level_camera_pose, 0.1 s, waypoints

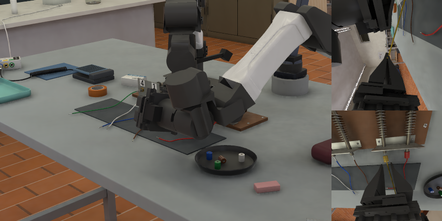R 61 432 1222, 3 99 10, 75 4 -66, 21. L -38 374 1097, -63 4 78, -21 95 -22, 1. Camera 1293, -1 33 94, 100 4 0
R515608555503599510575504434021 L491594524437504578479595478001

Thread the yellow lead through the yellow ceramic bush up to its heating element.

R515611555506599509574502433006 L488601523437504578481596480000
